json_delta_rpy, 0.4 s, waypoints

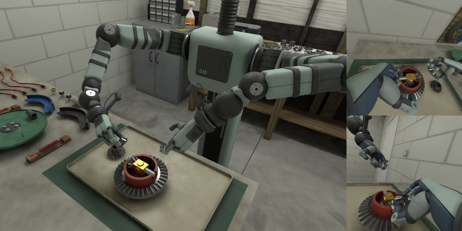R 562 -82 119, -16 70 -70, 74 55 39, 23, tips 14 15 91, 14 62 92, 5 38 53, -8 36 47. L 516 47 175, -13 -81 -57, -91 -14 40, 34, tips 13 -7 93, 13 -72 94, 5 -37 62, -8 -34 56. Base. Camera 916 317 572, -71 -44 -55, -55 83 5

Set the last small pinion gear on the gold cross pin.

{"right": {"position": {"x": -41.5, "y": 44.5, "z": 45.5}, "rotation": {"roll": 21.6, "pitch": 10.2, "yaw": -7.3}, "grip": 0.09, "thumb": {"thumb_x": 0.1, "thumb_y": 6.1, "thumb_z": -2.0}, "index": {"index_x": 1.1, "index_y": -7.4, "index_z": -2.6}, "middle": {"middle_x": 0.0, "middle_y": 0.0, "middle_z": -0.1}, "ring": {"ring_x": 0.0, "ring_y": 0.2, "ring_z": 0.6}}, "left": {"position": {"x": -23.5, "y": 19.2, "z": 22.4}, "rotation": {"roll": -22.0, "pitch": 10.0, "yaw": 6.3}, "thumb": {"thumb_x": -0.1, "thumb_y": 0.2, "thumb_z": 0.2}, "index": {"index_x": 0.0, "index_y": -0.1, "index_z": -0.1}, "middle": {"middle_x": 0.0, "middle_y": 0.0, "middle_z": 0.3}, "ring": {"ring_x": 0.0, "ring_y": 0.0, "ring_z": 0.3}}, "base": {"forward": -0.1, "left": 0.0, "turn_left": 0.0}}
